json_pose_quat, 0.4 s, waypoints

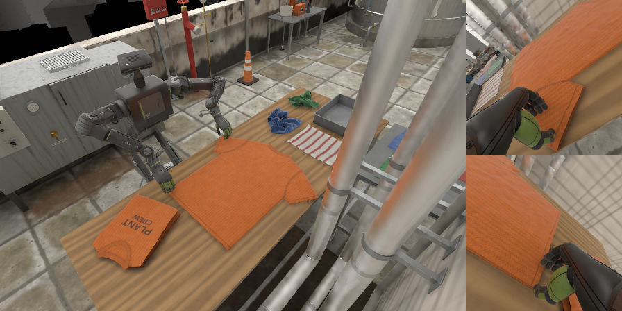R 557 -233 51, 1 -1 -100, 100 0 1, 40, tips 15 19 124, 21 75 125, 4 74 125, -12 75 122, -28 77 110. L 453 260 48, 0 -1 -100, -100 0 0, 40, tips 15 -19 124, 21 -75 125, 4 -74 125, -12 -75 122, -28 -77 109. Base. Camera 1474 -590 1113, -54 49 -68, 70 71 -4
{"right": {"position": [0.557, -0.233, 0.051], "rotation": [0.005, 0.707, 0.707, 0.001], "gripper": 0.040, "thumb": [0.015, 0.019, 0.124], "index": [0.021, 0.075, 0.125], "middle": [0.004, 0.074, 0.125], "ring": [-0.012, 0.075, 0.122], "little": [-0.028, 0.077, 0.110]}, "left": {"position": [0.453, 0.260, 0.048], "rotation": [0.004, 0.707, -0.707, 0.002], "gripper": 0.040, "thumb": [0.015, -0.019, 0.124], "index": [0.021, -0.075, 0.125], "middle": [0.004, -0.074, 0.125], "ring": [-0.012, -0.075, 0.122], "little": [-0.028, -0.077, 0.109]}, "base": [0.000, 0.000, 0.000]}

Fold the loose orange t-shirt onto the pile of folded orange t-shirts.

{"right": {"position": [0.558, -0.230, 0.019]}, "left": {"position": [0.452, 0.260, 0.016]}}
